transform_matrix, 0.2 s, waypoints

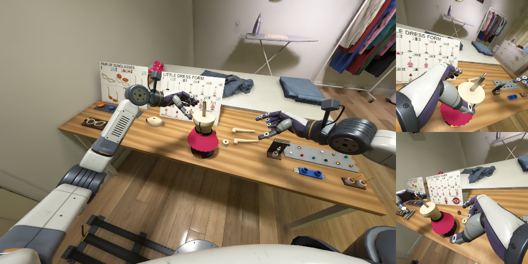R 450 -292 273, 28 77 -58, 94 -34 0, 57, tips 15 -2 125, 15 96 126, 6 44 74, -10 40 66, -21 39 60. L 599 -56 275, -31 -76 -57, -93 37 0, 96, tips 15 8 124, 21 -102 125, 4 -103 126, -13 -103 122, -28 -101 104. Base. Head -8 46. Camera 130 -11 613, 69 -10 -72, -14 -99 0
right matrix: 0.197 0.940 0.280 0.450 0.544 -0.342 0.766 -0.292 0.815 0.002 -0.579 0.273; gripper: 0.057; thumb: 0.015 -0.002 0.125; index: 0.015 0.096 0.126; middle: 0.006 0.044 0.074; ring: -0.010 0.040 0.066; little: -0.021 0.039 0.060
left matrix: -0.216 -0.927 -0.306 0.599 -0.527 0.375 -0.763 -0.056 0.822 -0.003 -0.570 0.275; gripper: 0.096; thumb: 0.015 0.008 0.124; index: 0.021 -0.102 0.125; middle: 0.004 -0.103 0.126; ring: -0.013 -0.103 0.122; little: -0.028 -0.101 0.104
base: 0.000 0.000 0.000
head: -0.141 0.799

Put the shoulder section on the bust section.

right gripper: 0.058
left matrix: -0.215 -0.926 -0.310 0.599 -0.527 0.377 -0.762 -0.053 0.822 -0.001 -0.569 0.278; thumb: 0.015 0.009 0.125; index: 0.021 -0.103 0.125; middle: 0.004 -0.104 0.126; ring: -0.012 -0.102 0.122; little: -0.028 -0.102 0.104
